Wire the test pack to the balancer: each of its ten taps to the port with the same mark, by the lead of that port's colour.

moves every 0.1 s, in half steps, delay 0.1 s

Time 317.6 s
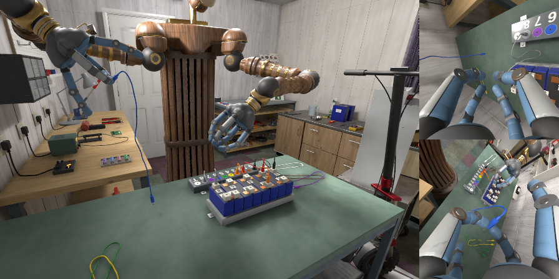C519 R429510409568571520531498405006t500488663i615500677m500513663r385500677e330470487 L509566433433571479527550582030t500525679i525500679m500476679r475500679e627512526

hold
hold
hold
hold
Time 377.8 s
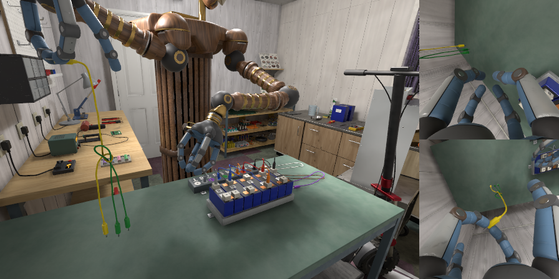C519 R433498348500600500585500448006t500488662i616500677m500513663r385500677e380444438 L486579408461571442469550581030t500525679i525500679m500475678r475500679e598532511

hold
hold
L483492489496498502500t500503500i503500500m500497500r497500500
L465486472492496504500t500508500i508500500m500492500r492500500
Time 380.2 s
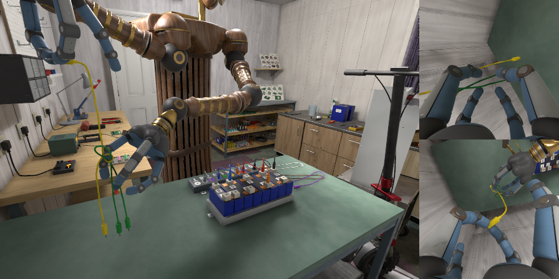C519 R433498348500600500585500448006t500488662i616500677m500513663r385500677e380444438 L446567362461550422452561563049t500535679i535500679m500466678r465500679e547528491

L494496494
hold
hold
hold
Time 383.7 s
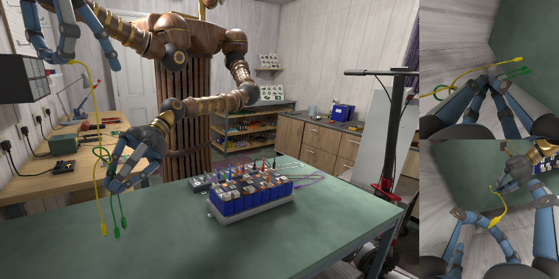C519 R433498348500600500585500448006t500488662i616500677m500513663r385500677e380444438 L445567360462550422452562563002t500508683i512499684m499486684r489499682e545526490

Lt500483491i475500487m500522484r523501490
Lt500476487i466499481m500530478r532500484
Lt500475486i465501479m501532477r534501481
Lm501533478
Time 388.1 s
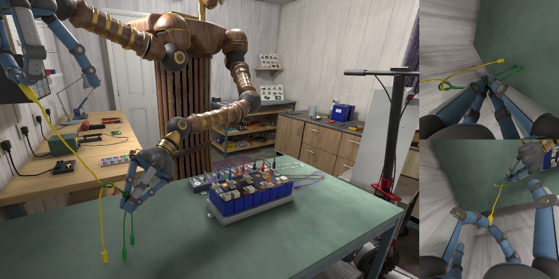C519 R424507338500600500585500448006t500488663i616500677m500513663r385500677e381451433 L448588370461556426456559568000t500507682i510497684m499487683r490498684e549536495

R465552470e507538476 L505496528e514498501
R465558472498502500500e505542476 L507496530500502500500
R467564474e507544474 L507498532
R467570478e505546478 L509496532500502500500
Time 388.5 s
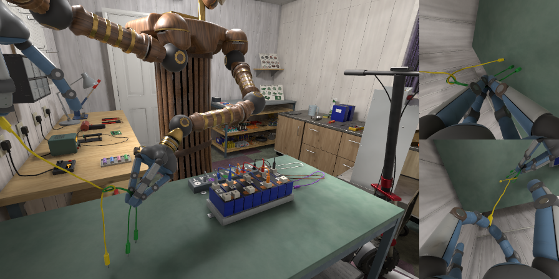C519 R416519330501600500585500448006t500488663i616500677m500513663r385500677e381458429 L449588376461556427456558569000t500507682i510497684m499487683r490498684e555538496

R469576479e505550478 L508496534
R473580483e505552478 L510496534502502498500
R477584487e503556482 L508498534502504498500
R480590493e501558486 L508496534
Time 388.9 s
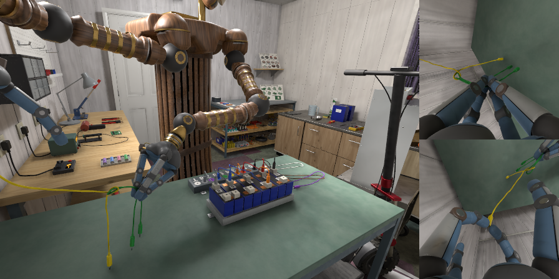C519 R410537324501600500585500447006t500488663i616500677m500513663r385500677e382468426 L450587382460557428458558570000t500507682i510497684m499487683r490498684e560540499

R482594499e501554488 L508496536500502500500
R488596505500502502500e502556494 L510494534500502500500
R490596508e502560494 L508496534502502500500
R495598514e500558498 L508496534502502500500
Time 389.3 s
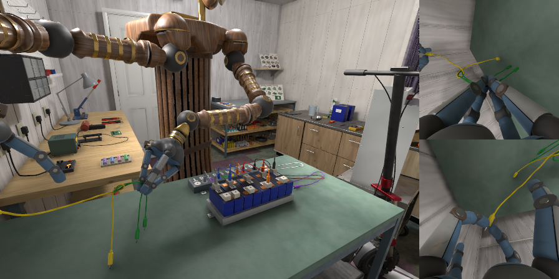C519 R406558323500600501585500447006t500487663i616500677m500513663r385500677e381480425 L452587389459557429459558570000t500507682i510497684m499487683r490498684e566542501

R499600518498500500500e498554502 L508498536500504500500
R503598524e496556506 L510498534
R507594528e498556504 L507496532500502500500
R507592532e498556506 L507498532502502498500
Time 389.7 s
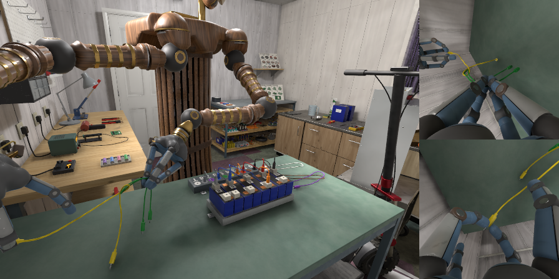C519 R405581326500600501585500447006t500487663i616500677m501513663r385500677e379491426 L454586396458558430460558571000t500507682i510497684m499487683r490498684e571544504

R512588533e498550508 L507496530
R514584537e498546508 L507496528500502500500
R516580539 L505496528
R518572539500502500500 L505496526500502500500
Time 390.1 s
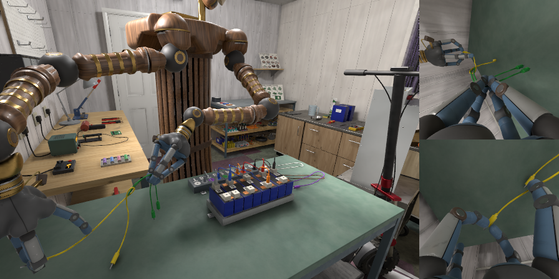C519 R408602333500600501585500447006t500487663i616500677m501513663r385500677e377502429 L455586403457558431462557572000t500507682i510497684m499487683r490498684e575546507

R518568539 L505498524
R518562539 L505498522
R518556537e501532512 L503498522502502500500
R513548531e502524508 L505498520
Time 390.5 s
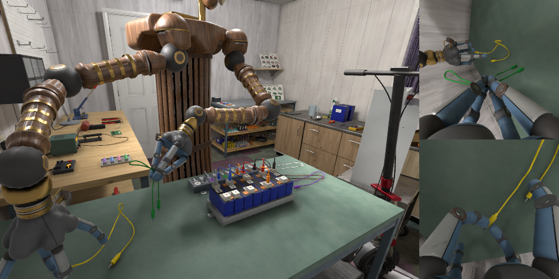C519 R411618341500600501584501446006t500487663i616500677m501513663r385500677e376511433 L456586407456558432462557573000t500507682i510497684m499487683r490498684e577548509

R513542527e504526506 L505496516
R507526518e506520500 L505496516
R498510502 L507494516
R494500494 L509494516
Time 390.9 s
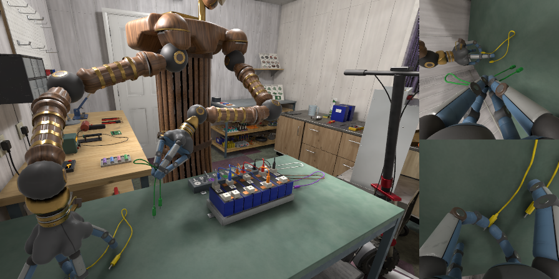C519 R414627346500600501584500446006t500487663i616500677m501513663r385500677e376515435 L457586411456559432463557574000t500507682i510497684m499487683r490498684e579549510

R494496492 L511494516
R492496492 L511494516
R492498492 L507494518
R492498492 L509496518
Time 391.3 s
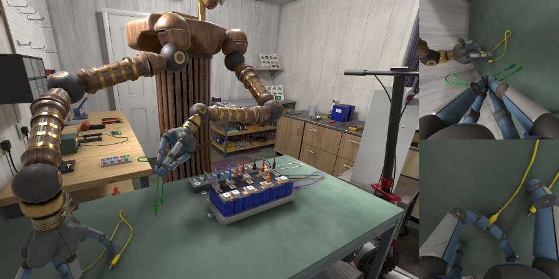C519 R412627344500600501584500446006t500487663i616500677m501513663r385500677e377516434 L460585414456559432463557574000t500507682i510497684m499487683r490498684e582550512

R494496492 L509496518
R494496492 L509494516e510494500
R494496492 L509494516
R494498490 L509494516
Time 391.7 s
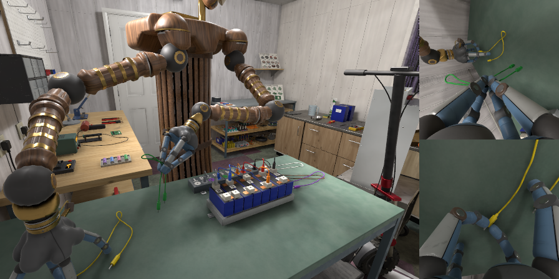C519 R411627342500600501584500446006t500487663i616500677m501513663r385500677e378516433 L461584417456559432463557574000t500507682i510497684m499487683r490498684e584550514

R494498490498500500500 L509494518
R492496492 L509494518
R492496492 L509494518
L507496512
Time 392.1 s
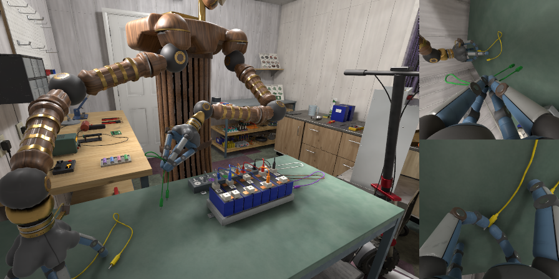C519 R409627339500600500584500446006t500487663i616500677m501513663r385500677e379517432 L463583420456559432463557574000t500507682i510497684m499487683r490498684e587551516

R498498500 L502498506
hold
hold
L500498504
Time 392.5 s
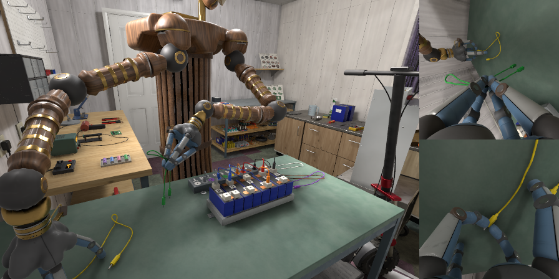C519 R409628338500600500584500446006t500487663i616500677m501513663r385500677e380517431 L464583421456559432463557574000t500507682i510497684m499487683r490498684e587551517

hold
hold
R498498500
hold
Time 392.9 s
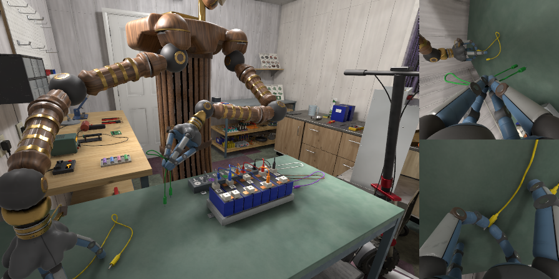C519 R409627338500600500584500446006t500487663i616500677m501513663r385500677e380517431 L464583421456559432463557574000t500507682i510497684m499487683r490498684e588551517

hold
R500498502
hold
hold
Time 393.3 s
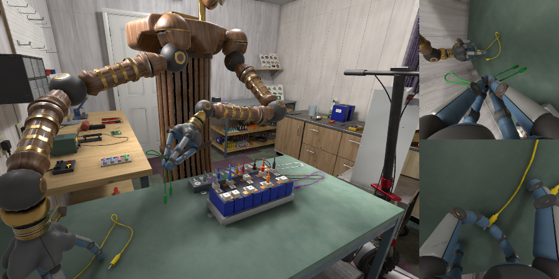C519 R408628338500600500584500446006t500487663i616500677m501513663r385500677e380517431 L464583421456559432463557574000t500507682i510497684m499487683r490498684e588551517

R500502502 L483504517500508498500
R500506502 L463512532502514496500e487486483
R500508504 L454516538504516496500e483484479
R500508504 L452516540504516496500e481486481
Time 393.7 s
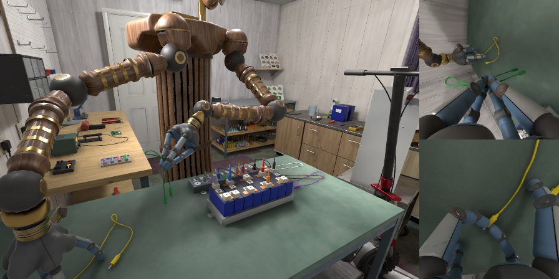C519 R408628338500600500584500446006t500487663i616499677m501513663r385500677e380518431 L460584424453560435468557576000t500507682i510497684m499487683r490498684e587550516

R500508504 L452516540504516498500e481488481
L452516540504518498500e481488481
L452518536502518496500e479488479
L453520528502518498500e475484477
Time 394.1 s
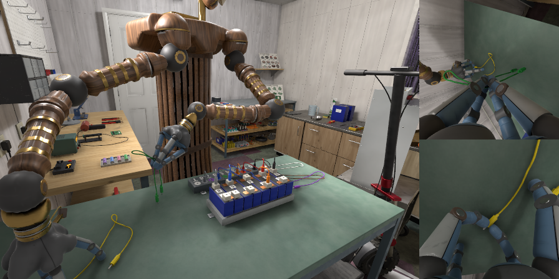C519 R408629338500600500584500446006t500487663i617500676m501513663r384500677e381518431 L449588433447563443479555581000t500507682i510497684m499487683r490498684e583548512

L457524516504514496500
L462524502506508494500
L464528494506506494500
L465528490504506496500
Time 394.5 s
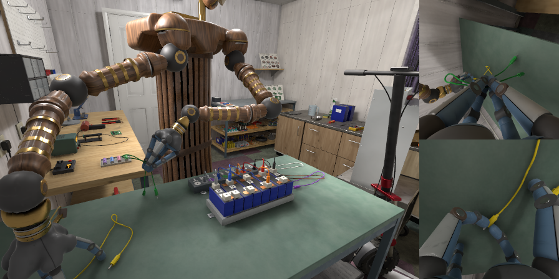C519 R408629338500600500584500446006t500487663i617499676m501513663r384500677e381518431 L439594436444566450489553584000t500507682i510497684m499487683r490498684e576545507

L467530488504506494500
L469528487504504494500
L467528488504504496500e455482476
L467530488504506496500e453478476
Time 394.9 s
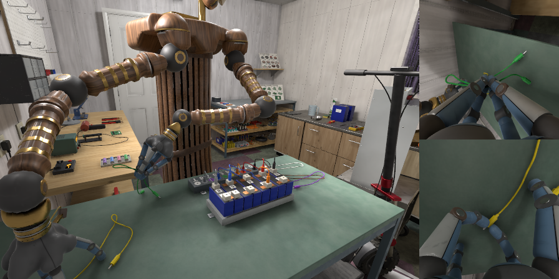C519 R408629338500600500584500446006t500487663i617499676m501513663r384500677e381518431 L432601433445570455495551586000t500507682i510497684m499487683r490498684e567543502

L469530487504506494500e451484480
L471530489504504494500
L474526491504504496500
L478524493504502496500
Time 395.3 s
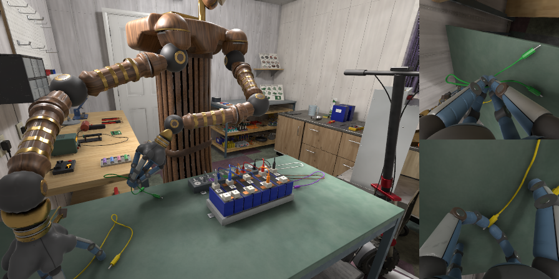C519 R408629338500600500584500446006t500487663i617499676m501513663r384500677e381518431 L425608430446574460500548588000t500507682i510497684m499487683r490498684e558540498

L482524493504502496500
L482526495502502496500
L482526493502502494500
L480526495e456490492
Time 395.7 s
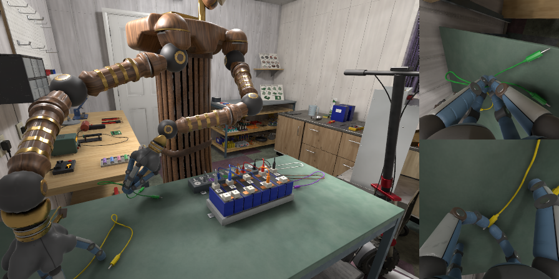C519 R408629338500600500584500446006t500487663i617499676m501513663r384500677e381518431 L420614427448577463504545589000t500507682i510497684m499487683r490498684e550539496

L480524493502500496500e458492494
L482526495504502496500
L482526495504502496500
L484522495502502496500
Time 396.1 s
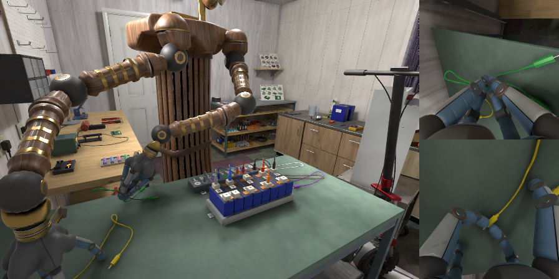C519 R408629338500600500584500446006t500487663i617499676m501513663r384500677e381518431 L416621426450580466506543590000t500507682i510497684m499487683r490498684e542538495

L490512498
L496502500
hold
hold
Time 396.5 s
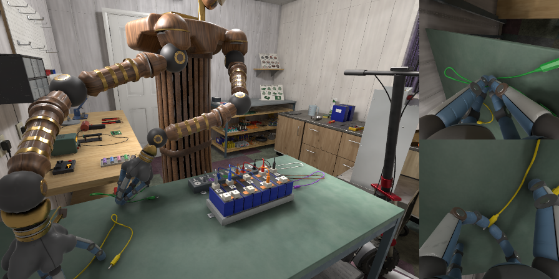C519 R408629338500600500584500446006t500487663i617499676m501513663r384500677e381518431 L414624424451581467508542591000t500507682i510497684m499487683r490498684e537538495

Rt500508494m499488491 Lt500477487i467503480m501532479
Rt500503498i499500500m500496497 Lt500489493i478503487m501521485r522502487
Rt500499500i500501500m500501500r501500500 Lt500507497i502503495m501499493r498502494
Rt500498500i500500501r501500500 Lt500521498i518503495m501484496r484502495
Rt500497500i500500501m500503500r500500501 Lt500524498i524503496m501481497r476502496
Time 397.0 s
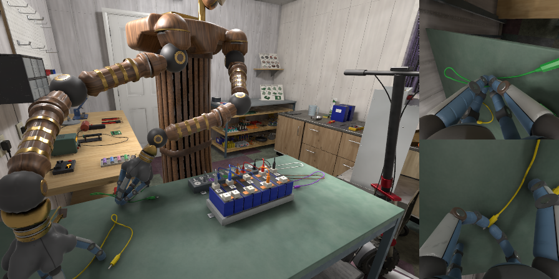C519 R408629338500600500584500446006t500487663i617499676m501513663r384500676e381518431 L414624424451581467508542591002t500508682i510497683m499486682r490498683e537538495

Rt500497500i499500500m500503500r500500501 Lt500522500i525501496m501481499r477501497
Rt500494500i503500498m500506500r496500498 Lt500508499i512500500m501491501r488500500
Rt500494500i508500496m500507500r486500492 Lt500501499i502500501m500498501
Rt500495500i518501489r483500490 Lm500501501r501500501
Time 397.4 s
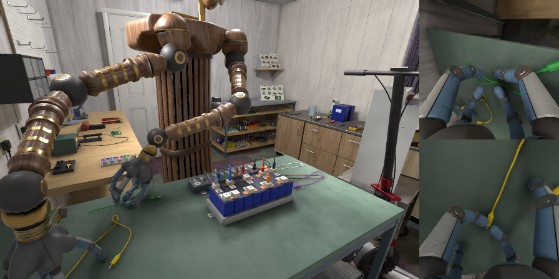C519 R408629338500600500584500446013t500483663i618499676m501516663r382500676e381518431 L414624424451581467508542591044t500532680i533500677m500468678r468500678e537538495

Ri527501481r474500482
Ri524501482 Lt500499500
Ri513500490m499500500r488500491
R500496504i502500498
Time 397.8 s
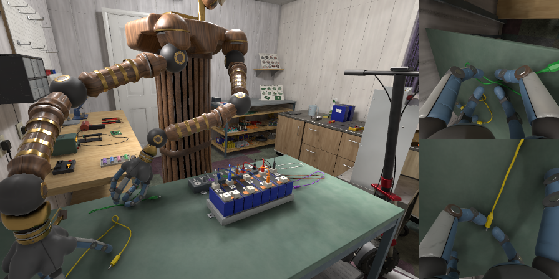C519 R408630338500600500584500446024t500479663i644500659m501522663r358500661e381518431 L414624424451581467508542591042t500531679i531500679m500469679r469500679e537538495

hold
hold
hold
R500494502
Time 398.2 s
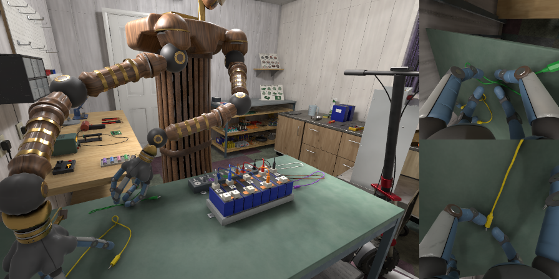C519 R408630338500600500584500446023t500478663i646500657m500522663r354500657e381518431 L414624424451581467508542591042t500531679i531500679m500469679r469500678e537538495

R500478502e504488492
R500458504
R500446504
R502442506 L500496506
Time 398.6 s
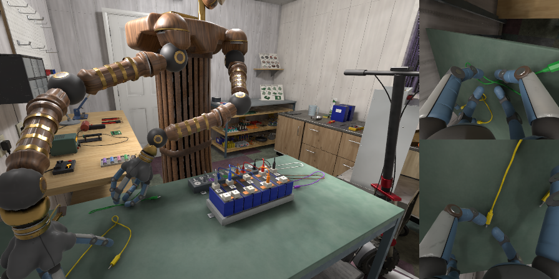C519 R408626338500600500584500446023t500479663i646500657m500522663r354500657e379515431 L414624424451581467508542591042t500531679i531500679m500469679r469500678e537538495

R500434506e492470496 L504480506
R502428506e490460498 L508464506
R504434506 L510456508
R502448506 L510454510
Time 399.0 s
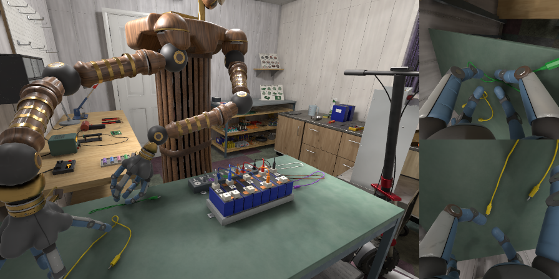C519 R409612338500600500584500446023t500478663i646500657m500522663r354500657e376507432 L415620425451581467508542591042t500531679i531500679m500469679r469500679e539537495

R500470504 L516454509500498500500e520478491
L525454511498494500500e528480493
L541448514496490504500e552490500
L559440515494486506500
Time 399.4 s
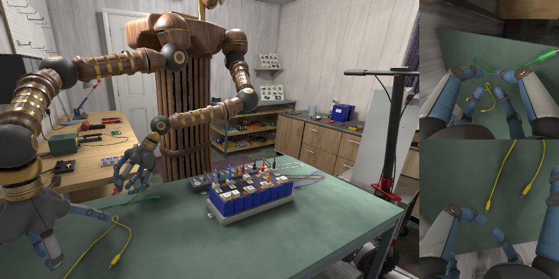C519 R409605339500600500584500446023t500478663i646500657m500522663r354500657e374503433 L418610427452580465506543590042t500531679i531500679m500469679r469500678e546533493

L569434517494484508500
L571432519492482508500e577506516
L569434519492482508500e573504519
L565438517494484508500e565506521
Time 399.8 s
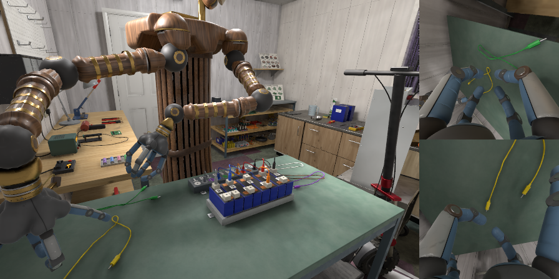C519 R409605339500600500584500446023t500478663i646500657m500522663r354500657e374503433 L433596430452575455492547588042t500531679i531500679m500469679r469500678e564534497

L553448514496488506500e549504518
L539462512496490504500e533504514
L518482507e514504507
L504496504
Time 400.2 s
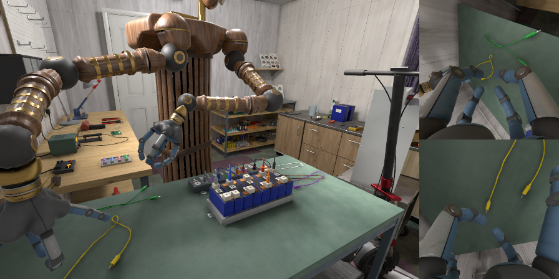C519 R409605339500600500584500446023t500478663i646500657m500522663r354500657e374503433 L445584432453571447481550585042t500530679i531500679m500469679r469500678e577535502

L500500502500500500500
hold
R500496504500498500500 L500498504t500497500i497500500m500503500r502500500
R498498502500482500500 Lt500495500i495500500m500505500r504500500
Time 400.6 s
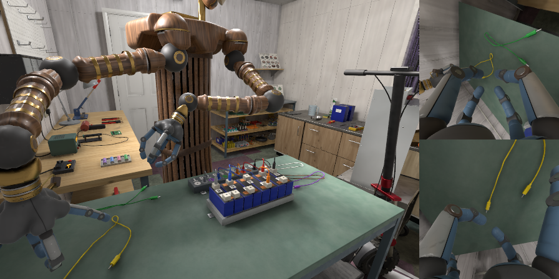C519 R409605339500600500584500446023t500478663i646500657m500522663r354500657e374503433 L445584432453571447480550584042t500530679i531500679m500469679r469500678e578536502

R498502500500464500500 Lt500495500i494500500m500505500
R496504498500452500500 Lm500504500r504500500
R496504496500446500500e510506492 Lt500497499i496500498m500504498r503500499
R496504498500452500500 Lt500492497i489500495m500511495r510500496
